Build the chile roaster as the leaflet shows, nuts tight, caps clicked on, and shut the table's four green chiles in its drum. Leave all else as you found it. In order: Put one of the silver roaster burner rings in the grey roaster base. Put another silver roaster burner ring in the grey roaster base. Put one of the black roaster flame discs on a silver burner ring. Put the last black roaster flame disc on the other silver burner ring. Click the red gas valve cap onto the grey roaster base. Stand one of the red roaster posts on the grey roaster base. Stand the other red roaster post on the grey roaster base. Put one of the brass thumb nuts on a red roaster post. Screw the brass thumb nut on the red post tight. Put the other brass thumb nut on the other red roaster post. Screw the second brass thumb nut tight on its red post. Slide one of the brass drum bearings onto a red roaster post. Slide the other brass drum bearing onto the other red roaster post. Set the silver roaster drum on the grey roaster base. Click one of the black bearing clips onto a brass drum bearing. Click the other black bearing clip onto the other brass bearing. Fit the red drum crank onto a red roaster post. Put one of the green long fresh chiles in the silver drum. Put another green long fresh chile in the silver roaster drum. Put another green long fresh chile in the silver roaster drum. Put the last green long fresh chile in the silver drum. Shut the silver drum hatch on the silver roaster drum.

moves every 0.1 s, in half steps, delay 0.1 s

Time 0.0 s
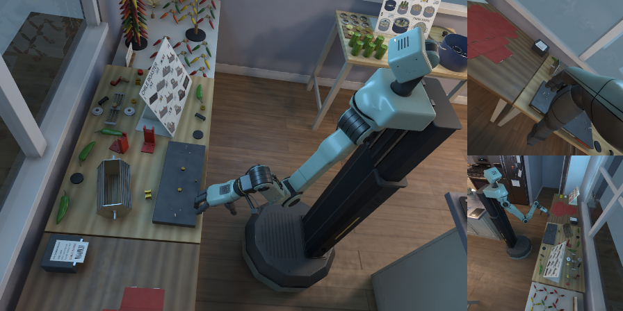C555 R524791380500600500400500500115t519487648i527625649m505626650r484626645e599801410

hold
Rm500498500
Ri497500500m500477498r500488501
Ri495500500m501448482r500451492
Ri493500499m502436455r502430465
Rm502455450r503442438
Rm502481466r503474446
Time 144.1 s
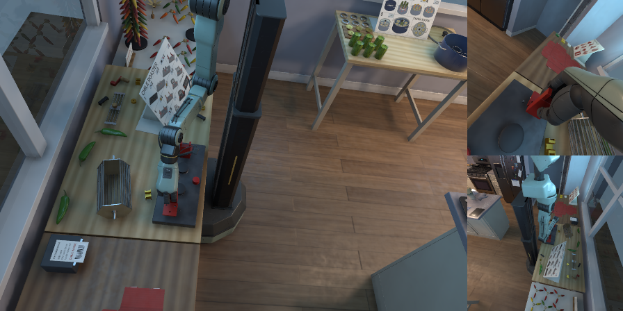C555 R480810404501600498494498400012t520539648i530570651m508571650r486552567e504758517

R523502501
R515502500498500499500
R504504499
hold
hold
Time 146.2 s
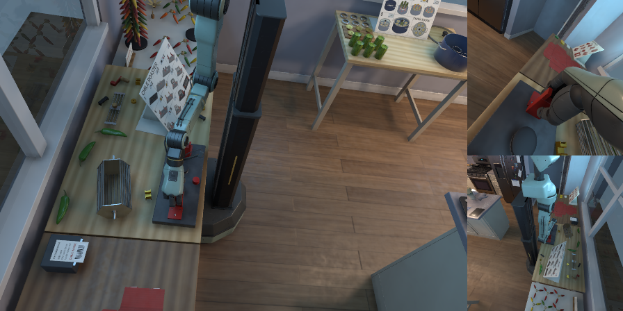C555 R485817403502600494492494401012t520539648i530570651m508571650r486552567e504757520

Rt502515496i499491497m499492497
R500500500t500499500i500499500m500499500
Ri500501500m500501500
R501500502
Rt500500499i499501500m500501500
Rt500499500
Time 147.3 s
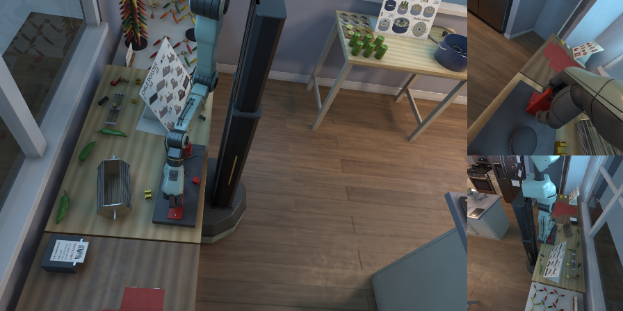C555 R485817404502600494492494401033t519530648i530582650m508581649r487550572e504757521

R500476500i500498500
R500456500t500501500r500500503
R500442500i500499500
R500438500
R499444498
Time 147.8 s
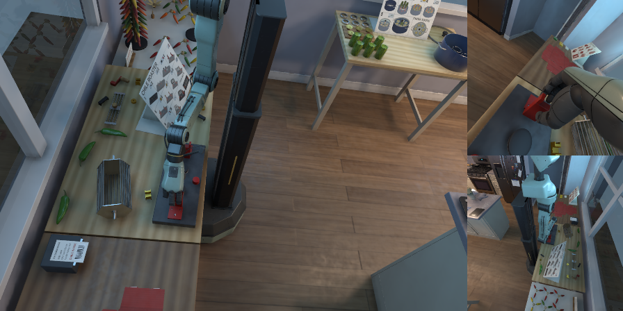C555 R485808404502600493492493401033t519530648i530582650m508582649r487548579e504757521

R499454498
R500474500
hold
R500500500
hold
Ri500501500
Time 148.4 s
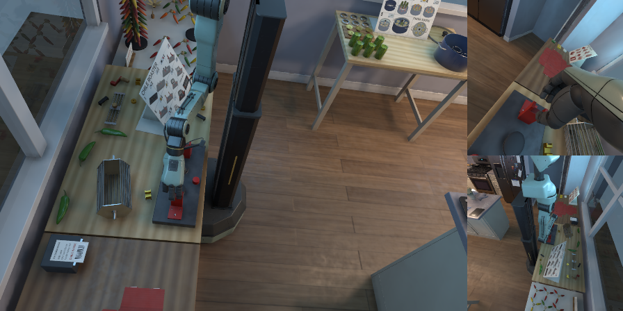C555 R485799404502600493492494401032t519530648i531581650m508582649r487548579e504757520

Rt500495502i500507502m500495498
Rt500482503i497521503m499481484
Rt500469501i495533501m499474464
Rt501465498i492533497m500478452
Rt500474496i493522495m501491461
Ri494509497m501497482
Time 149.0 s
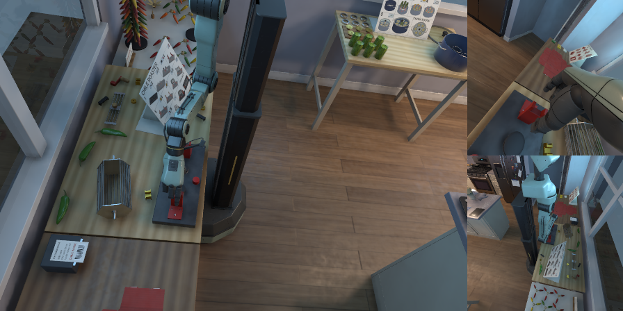C555 R485799404502600493492494401066t519500650i525616652m507554612r487548579e504757520

Ri497503499m500499493
Rm500500496
hold
hold
hold
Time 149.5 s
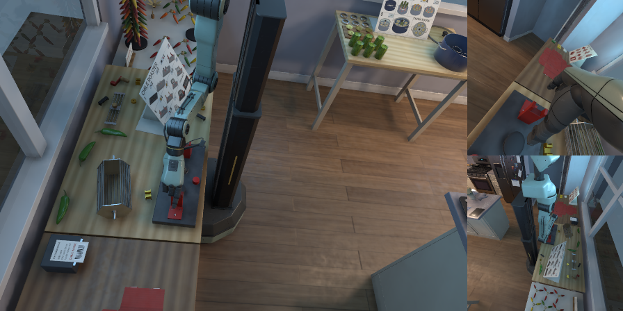C555 R485799404502600493492494401082t519487647i520624649m508552590r487548579e504757520

R483492507502500499500t501506502i500498501
R465486517504502499500t501510501i500495501
R442478530506504498500t500512501i500492501
R424476544508504498500t500512500i500491500
R414476554508504498500t500510500i500491500
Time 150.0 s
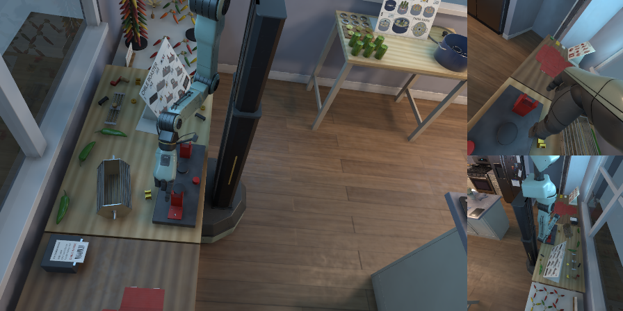C555 R476795409503600496490497401067t520499649i520616650m508552590r487548579e505757519

R412480561510506499500t500511500i500490500
R411484565510506499500t500511500i500490500
R410488569510504499500t500511500i500490500
R411490571510504499500t500510500i500490500
R412492573510504497500t500510500i500489500
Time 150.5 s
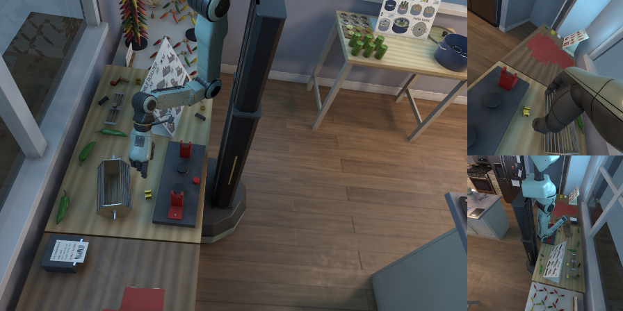C555 R452790427506600503486504401042t520516649i520600650m508552590r487548579e507758513

R411494578510504497500t500509500i500489500
R406496583512506498500t500498500i500499500
R403498586512506498500t500507499i500491499m500500498r500500499
R406498588510506497500t499500500i500498500m500500501r500500501
R406498589510506497500t500503500i500496500m500500501
